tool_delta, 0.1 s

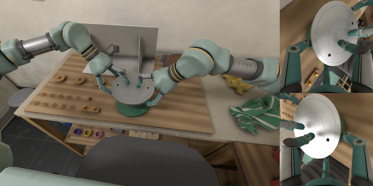R 30 383 324, -52 82 22, 76 57 -31, 69, tips 0 -44 146, 36 19 146, -38 20 146. L -88 383 366, 56 81 -18, 77 -58 -25, 69, tips 0 44 146, 36 -20 147, -37 -20 146. Base. Head 8 50. Camera 1356, 0 77 64, 100 0 0

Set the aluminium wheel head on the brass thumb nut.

R500501499500500500502t500500500i502502500m499501500 L501501501500500500502t500500500i501498500m499498500 B500500500
